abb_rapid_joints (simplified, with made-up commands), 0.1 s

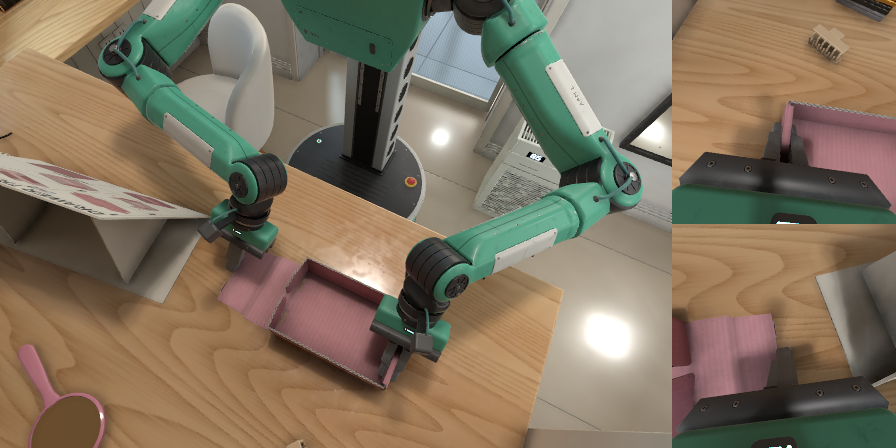R joints 75 8 -83 86 -135 95 72, 660 44 16, 47 -13 -87, 1 -99 15, 0. L joints 49 57 -48 102 -135 70 40, 691 386 27, 62 4 -78, 3 -100 -3, 9. Torso joints 558. Base. Camera 806 335 707, -41 -21 -89, -48 88 2
T_ROB_R: MoveAbsJ [75.0,7.6,-82.7,85.8,-134.9,94.5,71.7], v10, fine, tool0;
T_ROB_R: g_MoveTo 0.0;
T_ROB_L: MoveAbsJ [48.8,56.9,-48.3,102.3,-134.7,69.8,39.6], v10, fine, tool0;
T_ROB_L: g_MoveTo 9.4;
Set_torso [558.4];
Set_base [0.0,0.0,0.0];

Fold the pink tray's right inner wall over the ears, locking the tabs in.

T_ROB_R: MoveAbsJ [74.9,8.9,-81.5,87.2,-134.1,92.4,70.7], v60, fine, tool0;
T_ROB_L: MoveAbsJ [47.4,57.1,-48.7,102.2,-137.1,67.2,40.0], v80, fine, tool0;
T_ROB_L: g_MoveTo 7.2;
Set_torso [557.5];
